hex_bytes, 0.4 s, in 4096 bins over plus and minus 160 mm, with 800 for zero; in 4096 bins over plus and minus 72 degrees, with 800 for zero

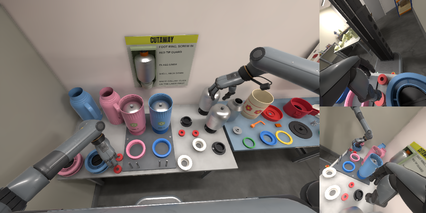R 284 490 434, 0 100 0, -99 0 15, 34, tips 17 21 123, 26 72 125, 6 72 125, -13 40 67. L -270 759 223, 0 100 0, -69 0 73, 52, tips 17 -12 124, 27 -81 125, 6 -81 124, -13 -40 67. Base. Camera 869, 0 79 61, 100 0 0

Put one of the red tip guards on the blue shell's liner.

8017F37FC7FC7FE7FCA3880080080080080080080080080080080080081967DA39809802960751800800800800800800800800800800800800800800800
